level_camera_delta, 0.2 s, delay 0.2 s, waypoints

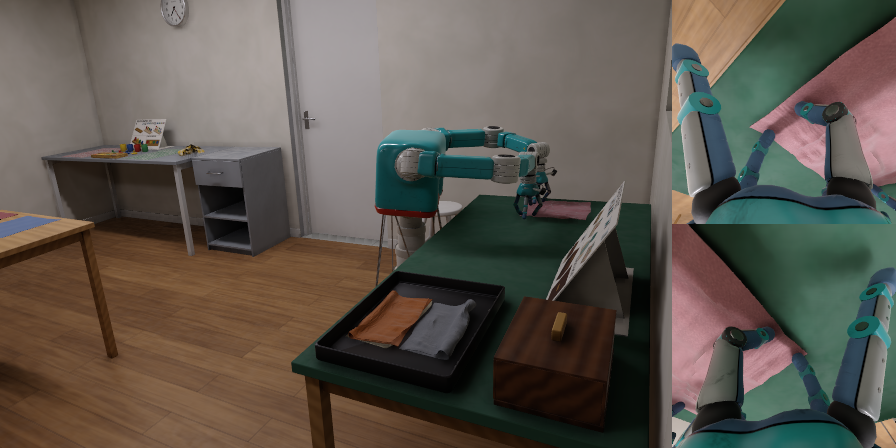R 725 622 1977, 1 100 0, -89 1 45, 32, tips 0 -23 123, 95 0 110, 0 22 123, -96 0 109. L 831 622 2163, 0 100 -1, 90 0 -44, 36, tips 0 25 123, 95 0 110, 0 -24 123, -96 0 108. Base. Camera 635, -2 29 96, 100 8 0

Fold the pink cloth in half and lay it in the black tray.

R484502505500500501509t500500499i501500499m500510503r500500500 L484503506500500500502t500498500i502500498m500496502r500500500 B500500500
